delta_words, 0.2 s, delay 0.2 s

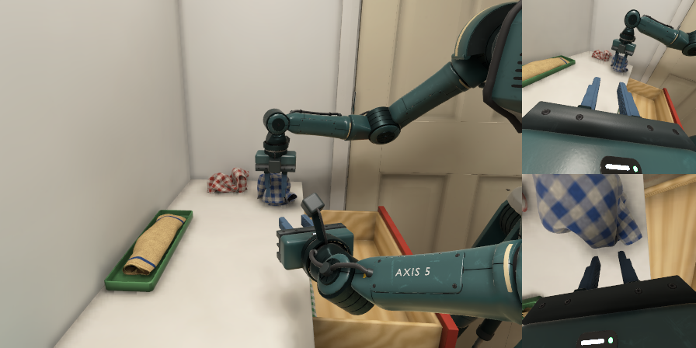R 42 376 947, 1 100 6, 99 -1 -13, 33. L 60 289 576, -23 8 97, 97 0 24, 32. Base. Camera 1208, 0 32 95, 100 0 0

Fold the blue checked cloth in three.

R down 24 away 1 tipnear 5 tipleft 1 B500500500
